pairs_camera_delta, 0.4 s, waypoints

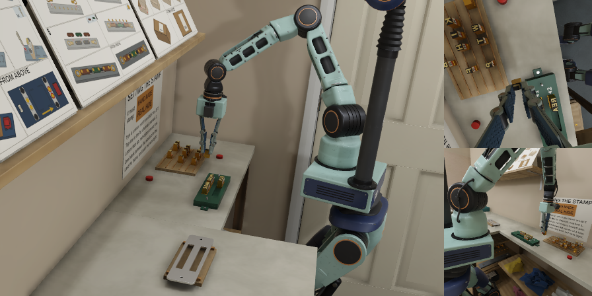R -52 -2 2118, -10 93 35, 98 16 -15, 15. Base. Camera 1665, 10 -93 -35

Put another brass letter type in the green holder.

position x=+36 y=+48 z=-100 rotation rx=-0.3 ry=-0.4 rz=-0.4 grip=-4 | base forward=+0 left=+0 turn_left=+0.0
